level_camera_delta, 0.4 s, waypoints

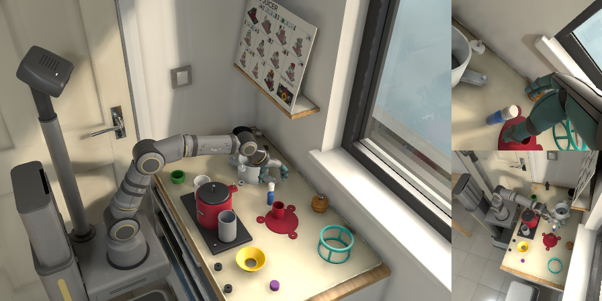R 159 1047 1161, -1 100 0, 96 1 28, 71, tips 13 -3 105, 18 81 105, 3 81 105. Base. Camera 1177, 0 62 78, 100 0 0

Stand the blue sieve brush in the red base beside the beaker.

R501501501500500499501t500500500i500501500m500500500 B500500500
